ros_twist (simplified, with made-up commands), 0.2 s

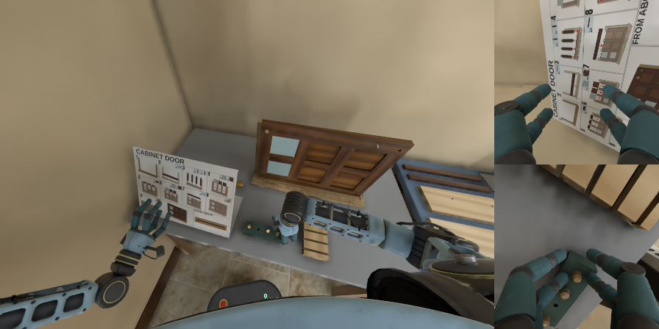R 314 -180 803, 0 0 -100, -99 -13 0, 24, tips 19 -21 131, 19 20 131, -19 20 131, -19 -20 131. L 411 247 936, 92 -38 0, 0 0 -100, 66, tips 18 41 131, 19 -41 131, -19 -41 131, -19 41 131. Base. Camera 128 -11 1464, 63 -10 -77, -16 -99 0

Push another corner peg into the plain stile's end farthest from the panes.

right_twist: {linear: {x: 0.000, y: 0.000, z: 0.000}, angular: {x: 0.00, y: 0.00, z: 0.00}}
right_gripper: {position: 0.018}
right_thumb: {thumb_x: 0.000, thumb_y: 0.025, thumb_z: 0.000}
right_index: {index_x: 0.000, index_y: -0.023, index_z: -0.001}
right_middle: {middle_x: 0.000, middle_y: -0.022, middle_z: -0.001}
right_ring: {ring_x: 0.000, ring_y: 0.026, ring_z: -0.001}
left_twist: {linear: {x: 0.000, y: 0.000, z: 0.000}, angular: {x: 0.00, y: 0.00, z: 0.00}}
left_gripper: {position: 0.066}
left_thumb: {thumb_x: 0.000, thumb_y: 0.000, thumb_z: 0.000}
left_index: {index_x: 0.000, index_y: 0.000, index_z: 0.000}
left_middle: {middle_x: 0.000, middle_y: 0.000, middle_z: 0.000}
left_ring: {ring_x: 0.000, ring_y: 0.000, ring_z: 0.000}
cmd_vel: {linear: {x: 0.000, y: 0.000}, angular: {z: 0.00}}
